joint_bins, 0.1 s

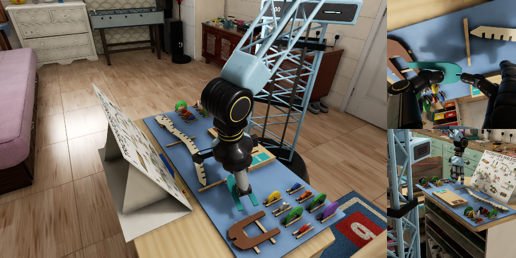R joints -18 77 -31 73 47 57 113, 788 18 857, -21 10 -97, -77 -63 11, 34, tips 0 -28 158, 30 111 168, 0 29 160, -30 109 169. Torso joints 727. Base. Camera 1263 129 1348, -74 -38 -56, -46 89 -1

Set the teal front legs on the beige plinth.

126 127 128 130 125 127 116 32 128 128 128 128 128 128 128 127 127 128 128 129 128 128 128 128
